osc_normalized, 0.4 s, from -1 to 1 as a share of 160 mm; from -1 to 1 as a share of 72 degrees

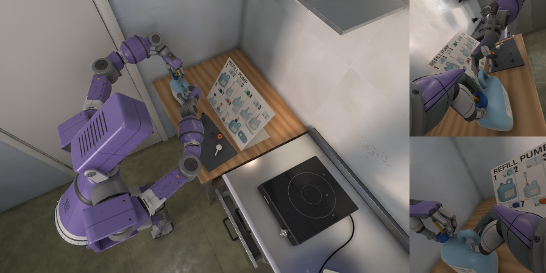R 563 352 948, -14 86 -50, 99 17 1, 22, tips 15 28 125, 21 65 126, 4 65 125, -12 66 122. L 545 458 970, 0 0 -100, -57 82 0, 34, tips 16 -22 124, 24 -71 126, 6 -71 125, -10 -42 56. Base. Camera 321 -403 1870, 18 43 -88, 88 -47 -5

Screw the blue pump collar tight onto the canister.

[0.000, 0.000, 0.000, 0.000, 0.000, 0.000, 0.54, 0.000, 0.000, 0.000, 0.000, 0.000, 0.000, 0.000, 0.000, 0.000, 0.000, 0.000, 0.000, 0.003, 0.003, 0.024, -0.001, 0.000, 0.027, 0.19, 0.002, 0.098, 0.021, 0.008, -0.064, 0.013, 0.000, -0.058, 0.014, 0.000, 0.011, 0.000, 0.000, 0.000, 0.000]
